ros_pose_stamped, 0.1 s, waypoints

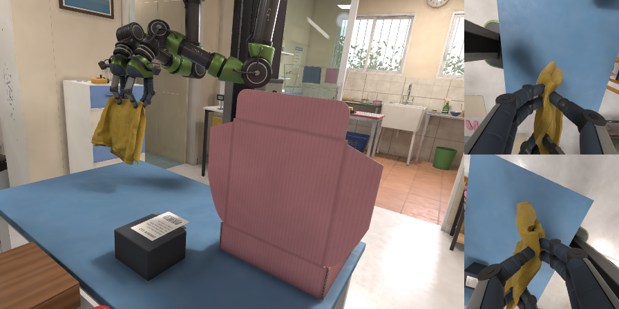R 429 -117 1051, 1 0 -100, -79 -61 -1, 2, tips 0 -17 144, 12 2 146, -12 2 147. L 410 -13 1053, 0 -1 -100, 99 14 0, 3, tips 0 18 144, 12 -2 146, -12 -1 146. Base. Camera 880 909 1188, -68 -68 -28, -72 69 8
right_pose: {position: {x: 0.4289, y: -0.1173, z: 1.0514}, orientation: {x: -0.897, y: 0.442, z: -0.003, w: 0.002}}
right_gripper: {position: 0.0023}
right_thumb: {thumb_x: 0.0000, thumb_y: -0.0173, thumb_z: 0.1435}
right_index: {index_x: 0.0115, index_y: 0.0022, index_z: 0.1459}
right_middle: {middle_x: -0.0115, middle_y: 0.0020, middle_z: 0.1471}
left_pose: {position: {x: 0.4104, y: -0.0128, z: 1.0527}, orientation: {x: 0.654, y: 0.756, z: -0.001, w: 0.004}}
left_gripper: {position: 0.0026}
left_thumb: {thumb_x: 0.0000, thumb_y: 0.0180, thumb_z: 0.1437}
left_index: {index_x: 0.0115, index_y: -0.0021, index_z: 0.1457}
left_middle: {middle_x: -0.0115, middle_y: -0.0013, middle_z: 0.1460}
base: {forward: 0.0000, left: 0.0000, turn_left: 0.000}

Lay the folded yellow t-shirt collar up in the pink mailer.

right_pose: {position: {x: 0.4248, y: -0.1177, z: 1.0509}, orientation: {x: -0.897, y: 0.442, z: -0.005, w: 0.003}}
right_gripper: {position: 0.0000}
right_thumb: {thumb_x: 0.0000, thumb_y: 0.0109, thumb_z: 0.1287}
right_index: {index_x: 0.0115, index_y: -0.0202, index_z: 0.1324}
right_middle: {middle_x: -0.0115, middle_y: -0.0232, middle_z: 0.1312}
left_pose: {position: {x: 0.4063, y: -0.0132, z: 1.0524}, orientation: {x: 0.653, y: 0.757, z: 0.000, w: 0.005}}
left_gripper: {position: 0.0000}
left_thumb: {thumb_x: 0.0000, thumb_y: -0.0105, thumb_z: 0.1286}
left_index: {index_x: 0.0115, index_y: 0.0199, index_z: 0.1327}
left_middle: {middle_x: -0.0115, middle_y: 0.0222, middle_z: 0.1315}
base: {forward: 0.0000, left: -0.0001, turn_left: 0.000}
